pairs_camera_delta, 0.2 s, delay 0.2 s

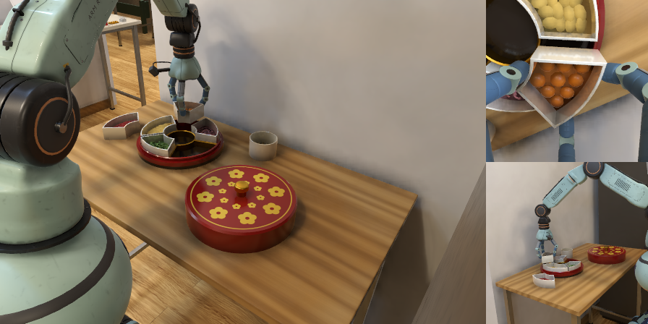R -170 -174 1113, -3 83 55, 12 -54 83, 74, tips 0 -48 146, 37 22 147, -39 22 146. Base. Camera 556, 3 -84 -54

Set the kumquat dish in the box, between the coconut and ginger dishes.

position x=-1 y=+29 z=+18 rotation rx=+0.2 ry=+0.1 rz=-0.1 grip=-15 thumb thumb_x=+0 thumb_y=+8 thumb_z=-1 index index_x=-6 index_y=-8 index_z=-1 middle middle_x=+6 middle_y=-7 middle_z=-1 | base forward=+0 left=+0 turn_left=+0.0
